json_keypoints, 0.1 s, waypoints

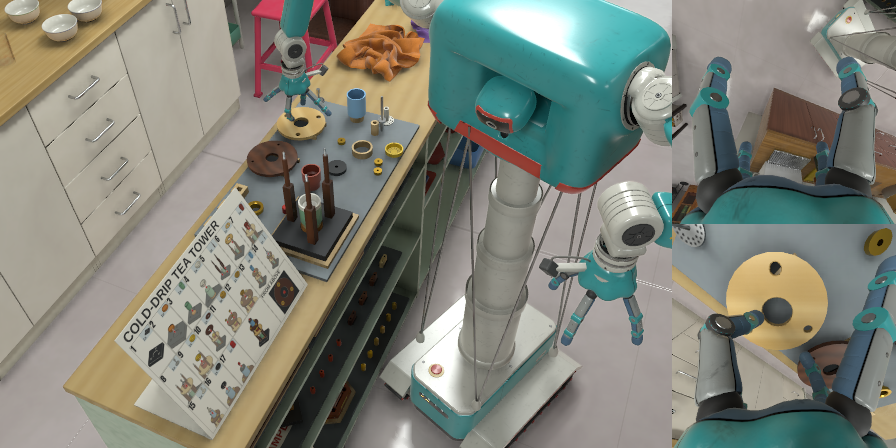R 136 -649 889, 0 -1 -100, 91 41 -1, 60, tips 0 -37 123, 97 0 108, 0 36 123, -97 0 108. L 405 399 1213, 0 0 -100, 0 -100 0, 126, tips 0 73 123, 73 0 123, 0 -73 123, -73 0 123. Base. Camera 1105 620 2118, -44 -52 -73, -73 69 -5
{"right": {"points": [136.5, -648.3, 1009.5, 99.7, -665.5, 889.7, 172.4, -633.1, 889.2], "thumb": [0.0, -36.9, 123.2], "index": [96.9, 0.0, 107.9], "middle": [0.0, 36.1, 122.7], "ring": [-96.7, 0.0, 108.0]}, "left": {"points": [405.4, 398.6, 1333.0, 405.1, 325.6, 1213.0, 404.9, 471.7, 1213.0], "thumb": [0.0, 72.7, 123.1], "index": [72.8, 0.0, 123.1], "middle": [0.0, -72.8, 123.1], "ring": [-72.8, 0.0, 123.1]}, "base": [0.0, 0.0, 0.000]}

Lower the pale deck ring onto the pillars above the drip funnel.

{"right": {"points": [107.0, -669.8, 991.0, 73.6, -693.2, 871.2, 139.9, -648.4, 870.8], "thumb": [0.0, -37.1, 123.2], "index": [97.0, 0.0, 108.3], "middle": [0.0, 36.6, 122.4], "ring": [-96.3, 0.0, 108.0]}, "left": {"points": [405.6, 398.6, 1333.0, 405.4, 325.5, 1213.1, 405.5, 471.6, 1213.0]}, "base": [0.5, 0.0, 0.000]}
